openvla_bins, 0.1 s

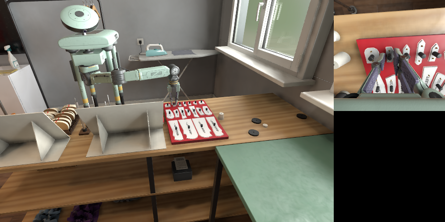R 52 -67 1386, 4 87 49, 100 -6 3, 21. Base. Camera 666, -4 -87 -49

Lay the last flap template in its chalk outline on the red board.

128 125 125 128 128 128 45 128 128 128
